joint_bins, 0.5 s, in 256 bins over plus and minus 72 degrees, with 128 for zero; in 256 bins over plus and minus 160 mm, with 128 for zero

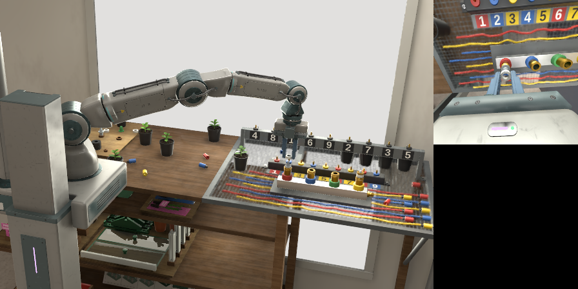R joints 65 69 10 33 -10 78 -60, 397 -634 139, -1 -1 -100, 2 -100 0, 22. Torso joints 596. Base. Camera -1418 -854 962, 89 23 -40, 27 -96 3

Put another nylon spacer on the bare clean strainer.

128 131 128 131 128 123 128 39 128 128 128 128
